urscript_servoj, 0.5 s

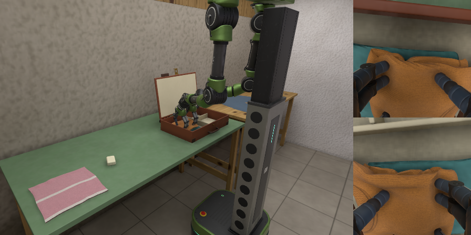R joints -29 -3 82 -22 -43 -138, 450 -37 56, 0 8 -100, -100 -1 0, 64, tips 0 -41 145, 12 40 147, -12 40 146. L joints -24 -6 84 -19 -41 -143, 450 68 55, 0 -8 -100, 100 1 0, 64, tips 0 41 145, 12 -40 147, -12 -40 147. Torso joints 820. Base. Camera -514 1168 665, 63 -69 -35, -73 -68 2
servoj([-0.5065, -0.0597, 1.4249, -0.3890, -0.7457, -2.4100]) # right
rq_move(125) # right
set_thumb([0.000, -0.041, 0.145]) # right
set_index([0.012, 0.040, 0.147]) # right
set_middle([-0.012, 0.040, 0.146]) # right
servoj([-0.4260, -0.0986, 1.4607, -0.3309, -0.7152, -2.5017]) # left
rq_move(125) # left
set_thumb([0.000, 0.041, 0.145]) # left
set_index([0.012, -0.040, 0.147]) # left
set_middle([-0.012, -0.040, 0.147]) # left
set_torso([0.820])
set_base([0.000, 0.000, 0.0000])

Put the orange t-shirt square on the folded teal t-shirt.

servoj([-0.5174, -0.0723, 1.4320, -0.4012, -0.7455, -2.3928]) # right
rq_move(115) # right
set_thumb([0.000, -0.043, 0.145]) # right
set_index([0.012, 0.043, 0.147]) # right
set_middle([-0.012, 0.042, 0.147]) # right
servoj([-0.4318, -0.1153, 1.4732, -0.3395, -0.7120, -2.4901]) # left
rq_move(114) # left
set_thumb([0.000, 0.044, 0.145]) # left
set_index([0.012, -0.042, 0.147]) # left
set_middle([-0.012, -0.042, 0.146]) # left
set_base([0.000, 0.000, 0.0001])
